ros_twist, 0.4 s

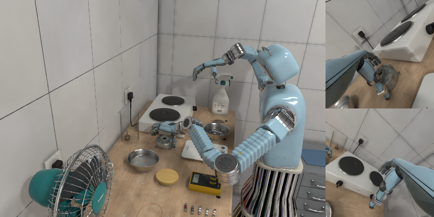R 430 -240 283, 0 0 -100, 98 -18 0, 108, tips 16 23 126, 25 155 127, 7 155 127, -11 156 122, -28 156 103. L 587 77 39, 12 -7 -99, -85 50 -14, 108, tips 16 -23 127, 25 -155 127, 6 -155 127, -12 -156 122, -28 -156 103. Camera 301 1307 777, 22 -89 -41, -97 -25 3

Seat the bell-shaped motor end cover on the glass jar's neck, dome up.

right_twist: {linear: {x: 0.000, y: 0.000, z: 0.000}, angular: {x: 0.00, y: 0.00, z: 0.00}}
right_gripper: {position: 0.108}
right_thumb: {thumb_x: 0.000, thumb_y: 0.000, thumb_z: 0.000}
right_index: {index_x: 0.000, index_y: 0.000, index_z: 0.000}
right_middle: {middle_x: 0.000, middle_y: 0.000, middle_z: 0.000}
right_ring: {ring_x: 0.000, ring_y: 0.000, ring_z: 0.000}
right_little: {little_x: 0.000, little_y: 0.000, little_z: 0.000}
left_twist: {linear: {x: 0.001, y: 0.001, z: -0.025}, angular: {x: 0.00, y: 0.00, z: 0.00}}
left_gripper: {position: 0.108}
left_thumb: {thumb_x: 0.000, thumb_y: 0.000, thumb_z: 0.000}
left_index: {index_x: 0.000, index_y: 0.000, index_z: 0.000}
left_middle: {middle_x: 0.000, middle_y: 0.000, middle_z: 0.000}
left_ring: {ring_x: 0.000, ring_y: 0.000, ring_z: 0.000}
left_little: {little_x: 0.000, little_y: 0.000, little_z: 0.000}
